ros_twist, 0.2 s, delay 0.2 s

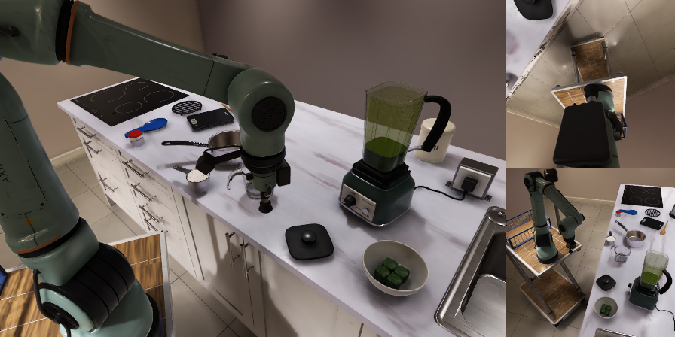R 587 -76 336, -1 0 -100, 0 -100 0, 40. Camera 472 -465 711, 20 79 -58, 96 -29 -7

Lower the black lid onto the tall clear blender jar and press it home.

twist: {linear: {x: 0.136, y: 0.129, z: -0.146}, angular: {x: 0.00, y: 0.00, z: 0.00}}
gripper: {position: 0.040}
